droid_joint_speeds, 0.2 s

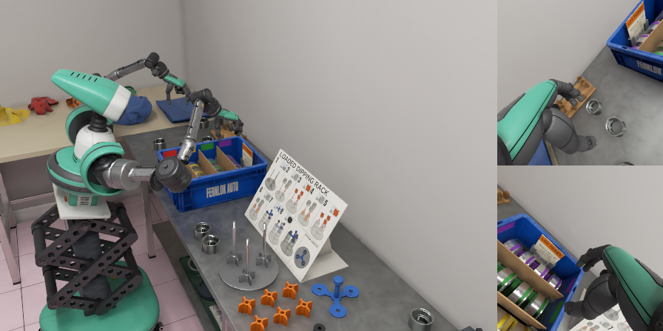R joints 124 57 -73 105 81 -88 39, 556 -208 275, 8 -2 -100, 99 15 8, 64, tips 15 8 124, 24 87 126, 6 87 126, -10 40 66, -21 39 59. L joints 148 71 -99 110 101 -80 23, 501 251 263, 0 0 -100, -94 33 0, 65, tips 15 -7 125, 24 -87 126, 6 -87 126, -10 -40 66, -22 -39 59. Torso joints 144. Base. Camera -106 -1726 1059, 39 78 -49, 90 -44 1

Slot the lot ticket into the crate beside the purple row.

[0.18, 0.41, 0.36, 0.12, 0.58, -0.42, -0.43, 0.25, 0.000, 0.000, 0.000, 0.000, 0.000, 0.000, 0.000, 0.000, 0.000, 0.000, 0.000, 0.000, 0.000, 0.000, 0.000, 0.00, 0.00, 0.00, 0.00, 0.00, 0.00, 0.00, 0.24, 0.000, 0.000, 0.000, 0.000, 0.000, 0.000, 0.000, 0.000, 0.000, 0.000, 0.000, 0.000, 0.000, 0.000, 0.000, 0.000, 0.000, 0.000, 0.00]
